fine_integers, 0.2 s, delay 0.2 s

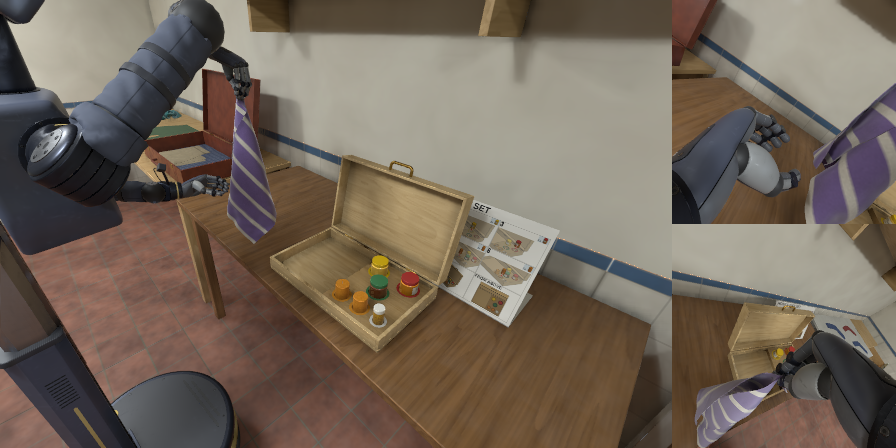R 541 20 549, 5 -6 -100, 64 -76 8, 0, tips 12 48 123, 23 50 126, 3 52 126, -12 47 122, -28 49 109. L 502 155 213, 55 -79 -26, -83 -53 -16, 40, tips 15 -19 124, 21 -74 125, 4 -74 125, -12 -75 122, -28 -77 109. Base. Camera -29 -849 708, 65 56 -51, 66 -75 2
54066,1966,54882,28799,10555,471,0,1188,4803,12321,2274,4997,12558,271,5205,12631,-1228,4732,12191,-2798,4950,10935,50198,15513,21282,18395,-11653,15404,3981,1477,-1935,12419,2090,-7405,12509,394,-7428,12508,-1246,-7471,12159,-2796,-7744,10932,0,0,0

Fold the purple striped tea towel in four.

54442,2408,54920,28436,11502,486,49,1892,7668,10780,1845,3037,11591,476,4153,12039,-1228,4726,12191,-2789,4946,10935,50196,15506,21289,18394,-11655,15405,3991,1496,-1968,12426,2092,-7374,12511,391,-7426,12512,-1248,-7457,12155,-2790,-7732,10932,1,2,-2
